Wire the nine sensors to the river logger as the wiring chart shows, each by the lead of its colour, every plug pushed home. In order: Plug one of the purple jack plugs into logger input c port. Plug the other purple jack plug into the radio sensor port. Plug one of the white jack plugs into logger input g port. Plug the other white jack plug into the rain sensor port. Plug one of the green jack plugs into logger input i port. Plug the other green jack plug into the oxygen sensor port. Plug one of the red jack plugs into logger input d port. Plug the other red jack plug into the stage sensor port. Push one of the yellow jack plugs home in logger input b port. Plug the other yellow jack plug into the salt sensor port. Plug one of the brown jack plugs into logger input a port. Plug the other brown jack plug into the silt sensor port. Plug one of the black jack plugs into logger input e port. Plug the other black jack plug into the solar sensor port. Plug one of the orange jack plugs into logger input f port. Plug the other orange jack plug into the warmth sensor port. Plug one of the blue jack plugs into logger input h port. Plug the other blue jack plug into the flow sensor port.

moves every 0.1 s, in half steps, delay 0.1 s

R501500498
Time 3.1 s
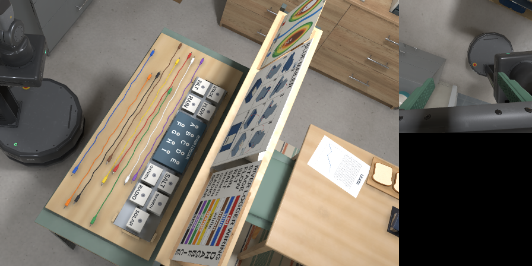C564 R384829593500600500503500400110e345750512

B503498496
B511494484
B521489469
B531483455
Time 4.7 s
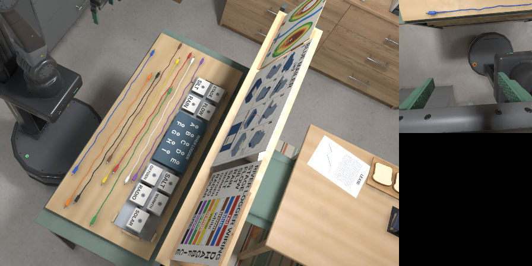C564 R451829531500600500459500409110e380750476

hold
hold
R501502498
R500508500e500510500
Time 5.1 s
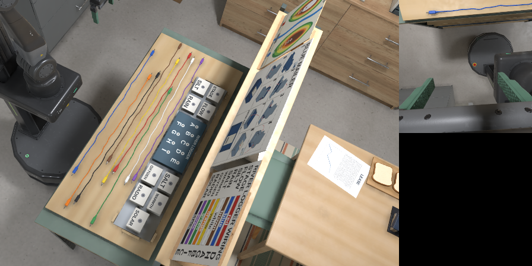C564 R450829532500600500459500409110e380750476

R499520497e500522500
R499530497e498532499
R501538498e500538500
R500546500e502540501
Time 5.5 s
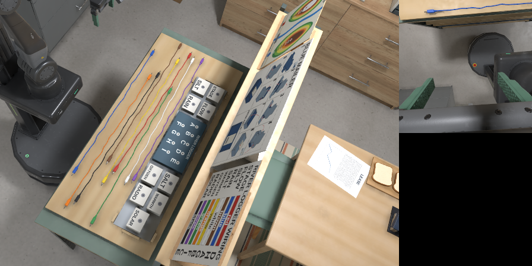C564 R450835532500600500459500409110e380754476

R500550500e501540503
R501546498e502540501
R501542498e500540500
R499538497e498540499
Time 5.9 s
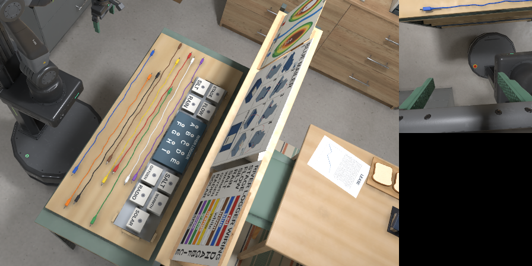C564 R451845532500600500459500409110e380763476

R499538497e498540499
R501540498e500540500
R500538500e500540500
R500538500e500540500
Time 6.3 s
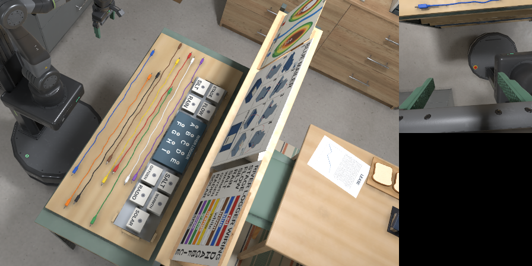C564 R450854532500600500459500409110e380772476

R501540498e500540500
R499538497e500540500
R498538499e498540499
R500540500e500540500
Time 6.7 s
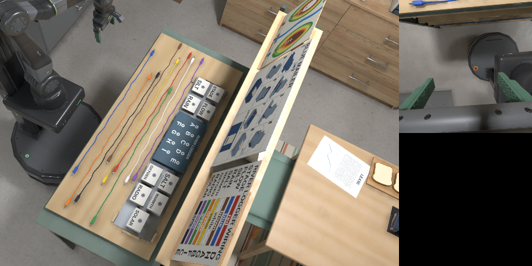C564 R450863532500600500459500409110e380781476

R501540498e500540500
R501538498e500540500
R501540498e500540500
R501538498e500540500
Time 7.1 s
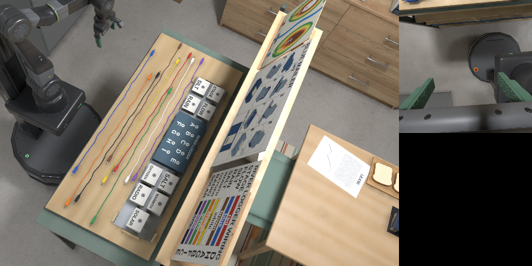C564 R450872532500600500459500409110e380790476

R498534499e498540499
R498526499e497540497
R501516498e499528497
R501506498
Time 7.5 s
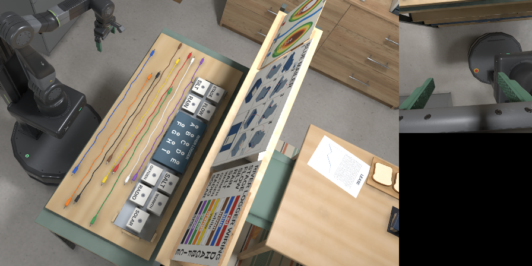C564 R450879532500600500459500409110e380799476

hold
hold
hold
R501500496
R509490478
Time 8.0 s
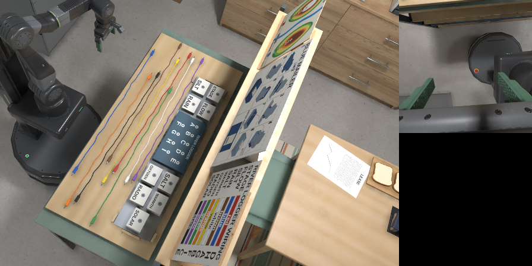C564 R450879532500600500459500409110e380800476

R520476456501500498500
R533464429500500496500
R542456407496500494500
R546454398495500491500
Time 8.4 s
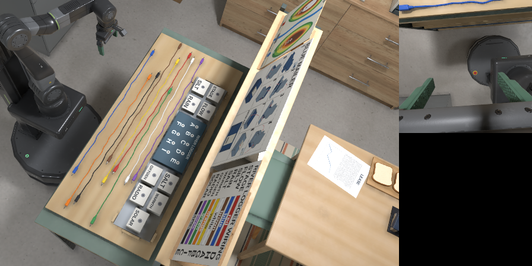C564 R455874523501600500459501409110e376800474

R547456394494500489500
R548460392494500489500
R548464392494500489500
R550468391494500489500
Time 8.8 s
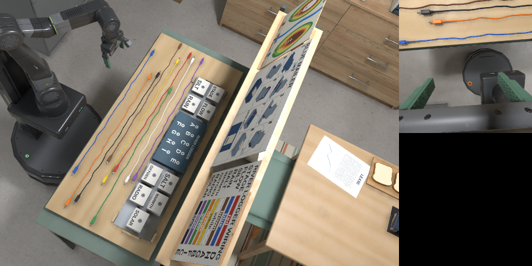C564 R465865500508600497459501409110e372801475

R551472389494500489500
R551476389492500488500
R552480387492500488500
R550486387493500491500
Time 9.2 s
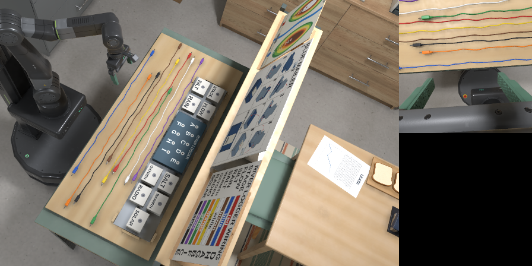C564 R476858475517598493459501409110e374800480

R550492393495500491500
R540496412
R527498438
R515498469
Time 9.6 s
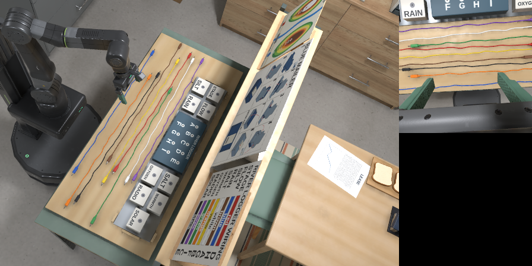C564 R485856453522597491459501409110e383800482

R506500491
hold
hold
R505508476500496500500
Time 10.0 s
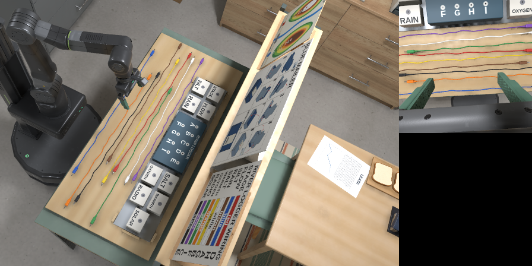C564 R488856449522597490459500409110e386800482

R511516451501488503495
R515524437503472510500
R515528435504458517476
R514528439503454519500
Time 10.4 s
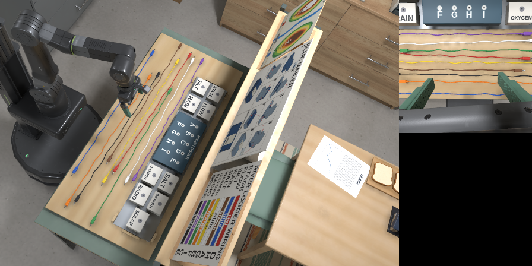C564 R490859440520598494470500405108e393800480

R514526445501452520479
R512524449500452522500
R511524451497454523480
R509526452495454524500
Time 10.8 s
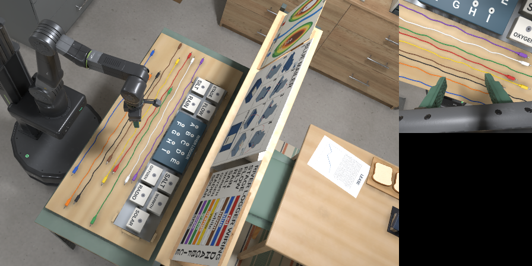C564 R493865427505600501506500400066e410803473

R508526454492456525485
R510528454489456528500
R510528459487456527500
R509528461485458526500
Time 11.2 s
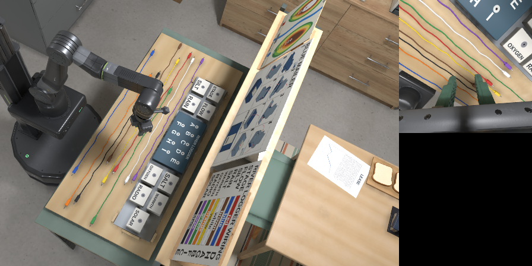C564 R495871416486599494540500408031e424808467

R507528462481460527500
R507530462477460525500
R508530464475460524500
R507528466473462524500
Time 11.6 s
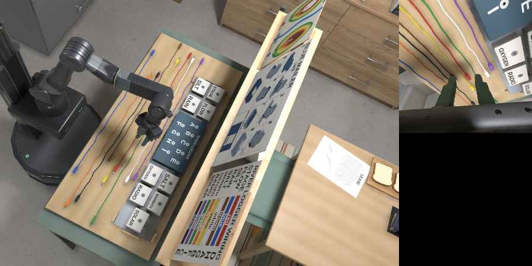C564 R497878407471592474567500426031e434813466

R509532467471462523500
R509542463470462520500
R510552459470466516500
R509554463479476509500
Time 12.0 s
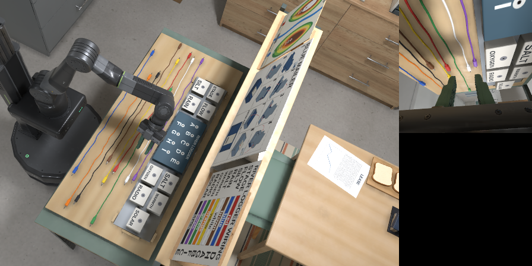C564 R500886399467578447586501448031e439815467

R508550471490488503500
R502530484
hold
R497498501500500500500
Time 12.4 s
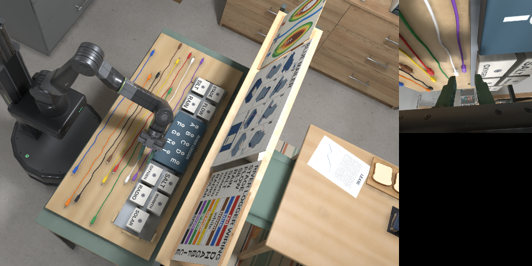C564 R502896393471571436591500459031e443818465

R498498499
R498500499500500500491
R495502496
R492506493
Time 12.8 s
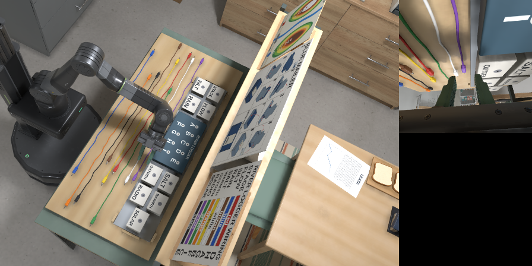C564 R501896393471571436591500459031e443818465

R490512487
R489516485
R487520484
R487520484500502500500
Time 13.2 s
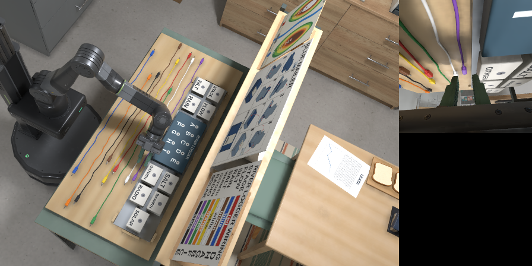C564 R500899390471571436591500459022e443818463

R489520485
R488522487
R491524490
R493524491
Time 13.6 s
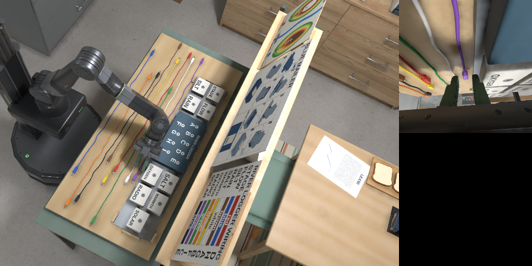C564 R497904386470571436591500458022e444819461

R491516485
R487506478
R485502472
R485502472
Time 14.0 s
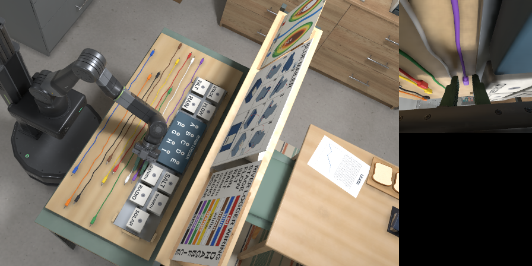C564 R496907383470571436591500458022e444820459

R486502475
R490502483
R494502489500502500477
hold
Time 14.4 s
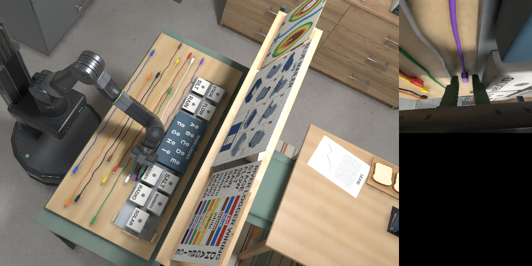C564 R494907379470571436591500458022e444820457

hold
R496502499
hold
hold
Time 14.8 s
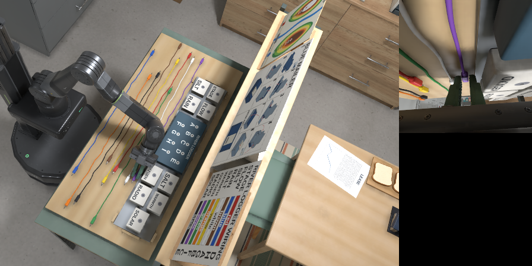C564 R494907378470571436590500457011e444821457

hold
R496502500500500500500
hold
hold
R499478502
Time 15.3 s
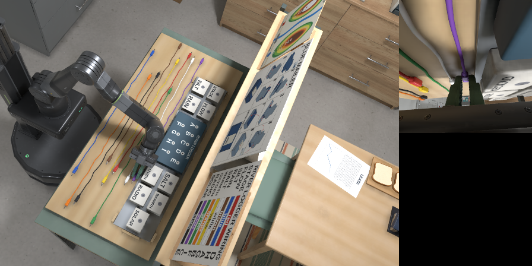C564 R494907378470571436591500458011e444820457

R506452507504504500500
R514428514515514491500
R519420518526522484500
R519428518531526482500
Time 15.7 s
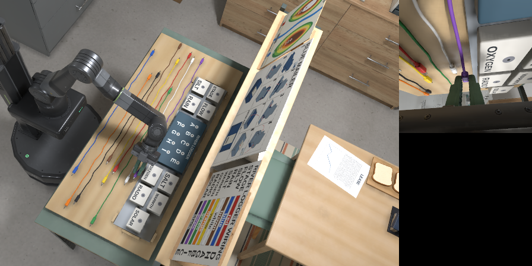C564 R496896380469577444587499451011e442819458

R519446518532530480500
R519456518531532478500
R519458518529530475500
R520460521528530473500
